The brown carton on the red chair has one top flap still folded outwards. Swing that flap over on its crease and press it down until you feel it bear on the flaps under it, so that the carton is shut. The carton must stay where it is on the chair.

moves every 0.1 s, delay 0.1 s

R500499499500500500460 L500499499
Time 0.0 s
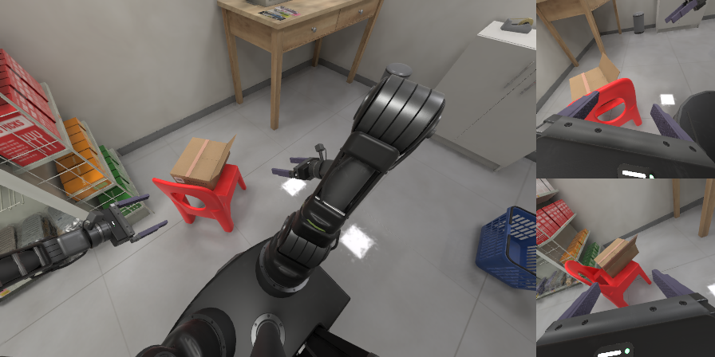C557 R520655373432551552570524568110e551542307 L401654322546557568561535429110e403552232

R496503502500500500460
R490508507501499500460
R483513514501498499500
R477518520502497499500
R473522524502497499460
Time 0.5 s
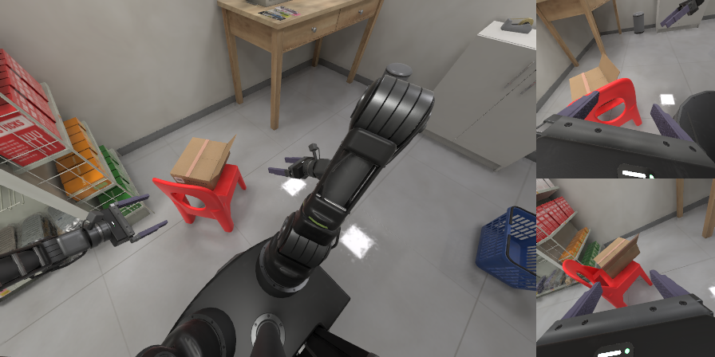C557 R512661379430551550567522570093e552547316 L401654322546557568561535429110e403552232

R469524526502497499460
R468525528503498498460
R468525528503498498460
R468525528503497498460
R467524527503497498460
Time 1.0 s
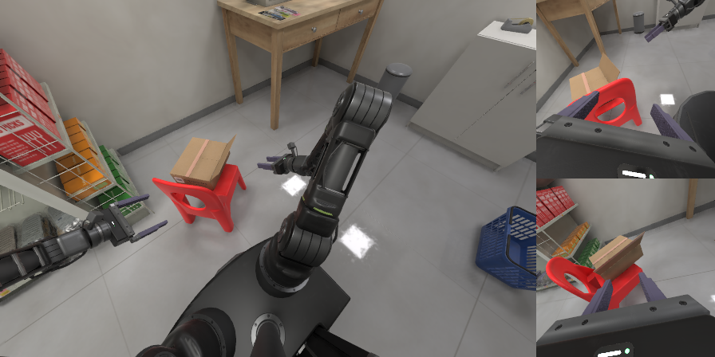C557 R495675395429551548563517575048e551561335 L401654322546557568561535429110e403552232

R467524527503498498460
R466524528503498497461
R466523527503497497500
R466523526503497498500
R465522526503498497500
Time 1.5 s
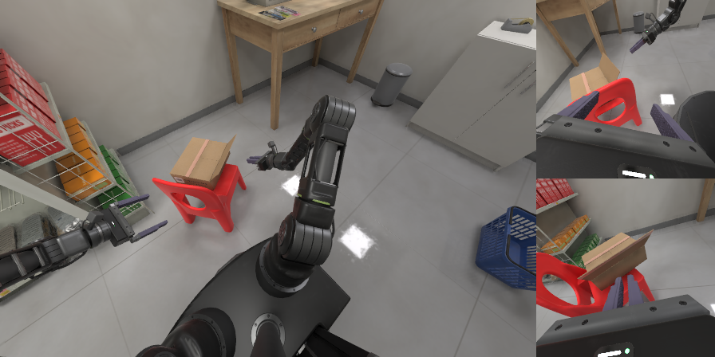C556 R470692409427551546559511580003e538580348 L397657320546557568561535429110e399555230

R464521526503498497500
R464519523503498497500
R467518520503499497500
R472513516503499498500
R479509511502499498500
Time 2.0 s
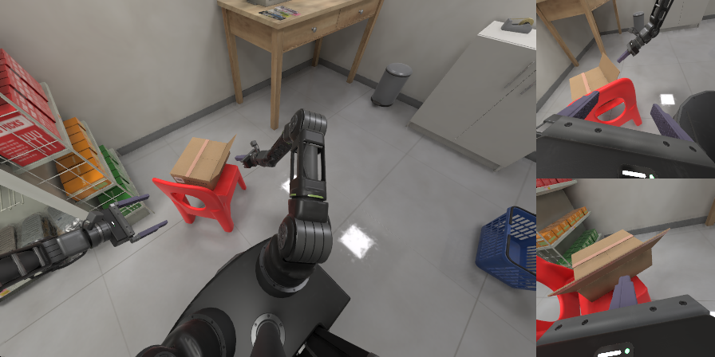C556 R452703421428553545556505583000e527594356 L397657320546557568561535429110e399555230

R487504506
R495500502
hold
hold
hold
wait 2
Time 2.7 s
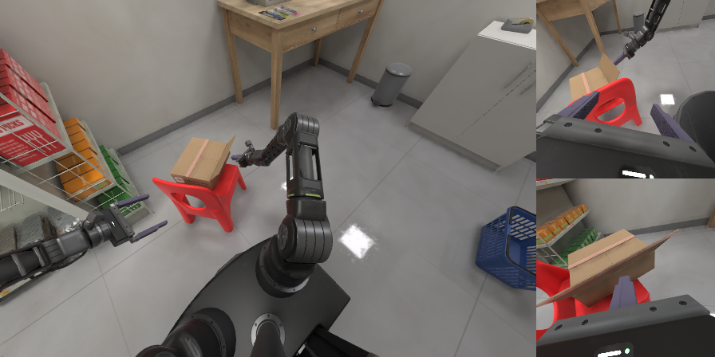C556 R448704422429553546556503583000e524596356 L397657320546557568561535429110e399555230

R501498500
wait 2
R499498499
R493495500
R486492501
R480488502
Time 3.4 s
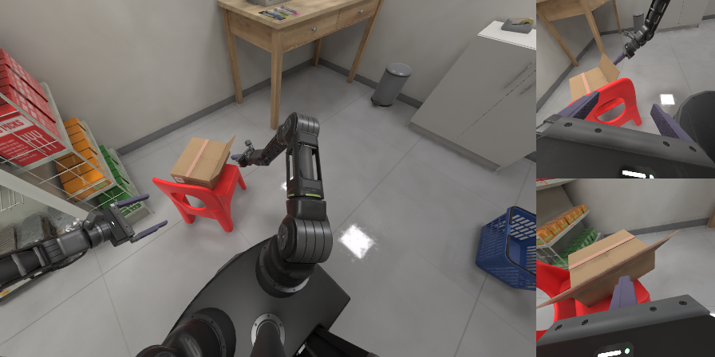C556 R446703423429553546556503583000e523595356 L397657320546557568561535429110e399555230

R476484503
R473482505500501499500
R469482506
R467486506500502499500
R467492506
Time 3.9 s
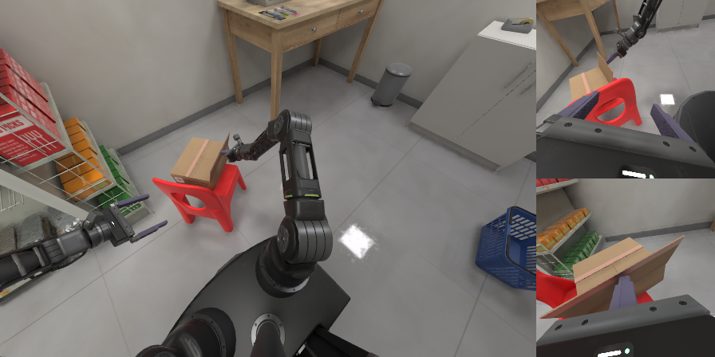C556 R431695426430554546556503582000e514592355 L397657320546557568561535429110e399555230

R466498506500502499500
R467504506500502499500
R468510506500502499500
R471515506500502499500
R474520506500502499500
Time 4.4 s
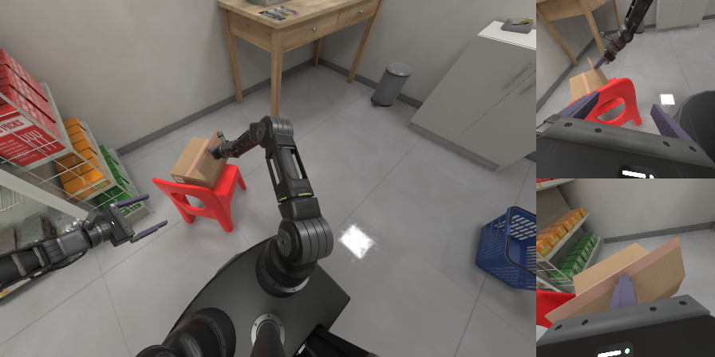C556 R413697429432556548559502580000e500601354 L397657320546557568561535429110e399554230

R477524505
R483525503
R489522502500501500500
R494517502
R497512501
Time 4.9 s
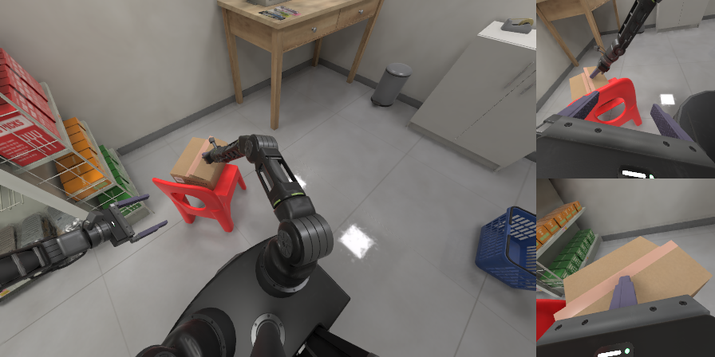C556 R403710432434557549561502579000e493617353 L397657320546557568561535429110e400554229

R500506500
hold
hold
R500500499
R500501499
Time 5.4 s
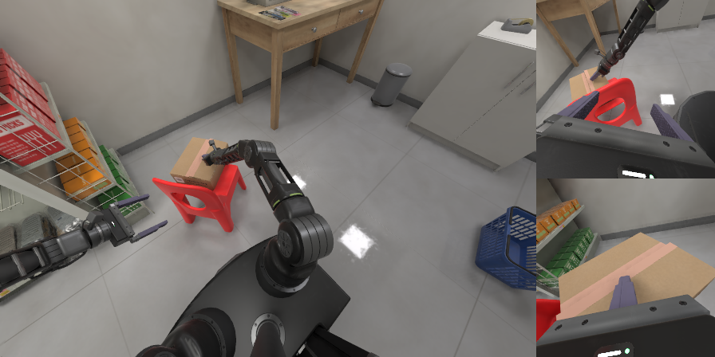C556 R402713432434557549561502579000e493619353 L397657320546557568561535429110e400554230

R501502500
R501501500
R500501499
R500501499
R501501499
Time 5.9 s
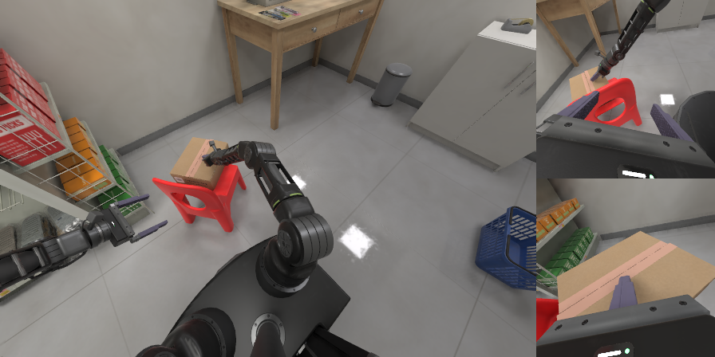C556 R402714432434557549561502579000e492621352 L397657320546557568561535429110e399555230

R501501499
R500502499
hold
R501501500
R501502499
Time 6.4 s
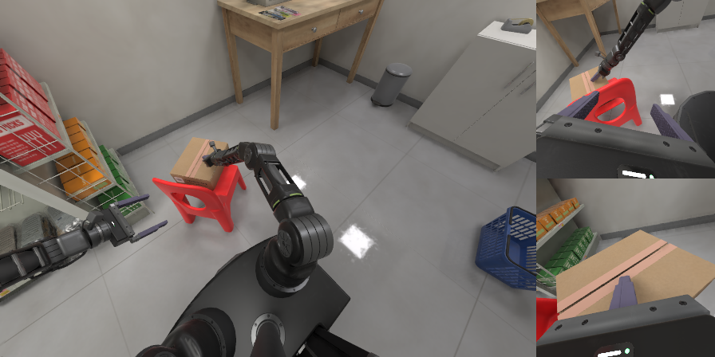C556 R402715432434556550561502579000e493622352 L397657320546557568561535429110e400554230

R501503499
hold
R501505498
hold
R501499499500500500500
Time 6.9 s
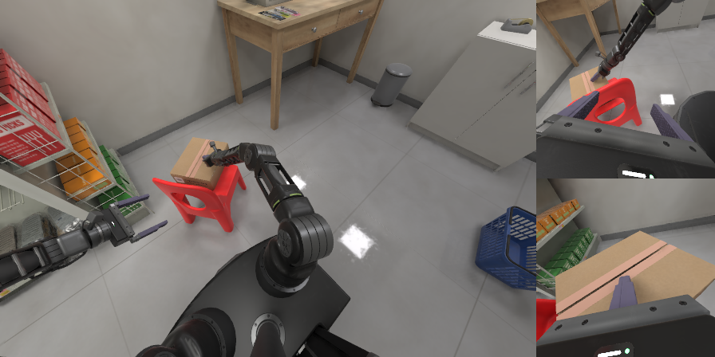C557 R407712434434555550562502579000e497620354 L401654322546557568561535429110e403552232

R501499498
R500499498500500499500
hold
hold
hold
R502492497500500500540
